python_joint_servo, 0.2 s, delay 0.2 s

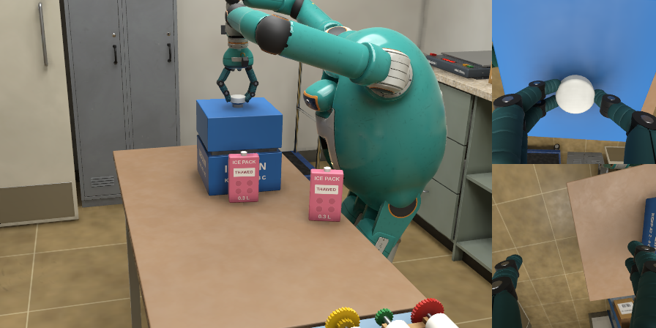R joints 87 102 -58 111 110 -99 -56, 371 -400 1096, 0 0 -100, 0 100 0, 126, tips 0 -75 146, 12 74 147, -12 74 147. L joints 115 38 -76 97 -71 90 91, 398 -16 1068, -1 0 -100, 99 11 -1, 37, tips 0 30 145, 12 -23 146, -12 -24 147. Torso joints 472. Base. Camera 597 1744 1504, -12 -93 -34, -99 12 1
right.servo_j([1.521, 1.784, -1.018, 1.944, 1.928, -1.721, -0.984])
right.gripper.move(0.126)
right.move_thumb(0.000, -0.075, 0.146)
right.move_index(0.012, 0.074, 0.147)
right.move_middle(-0.012, 0.074, 0.147)
left.servo_j([2.006, 0.659, -1.321, 1.698, -1.240, 1.578, 1.583])
left.gripper.move(0.037)
left.move_thumb(0.000, 0.030, 0.145)
left.move_index(0.012, -0.023, 0.146)
left.move_middle(-0.012, -0.024, 0.147)
torso.move(0.472)
base.move(0.000, 0.000, 0.000)

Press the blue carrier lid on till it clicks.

left.servo_j([1.992, 0.655, -1.330, 1.709, -1.256, 1.563, 1.590])
left.gripper.move(0.023)
left.move_thumb(0.000, -0.004, 0.130)
left.move_index(0.012, 0.003, 0.136)
left.move_middle(-0.012, 0.005, 0.135)
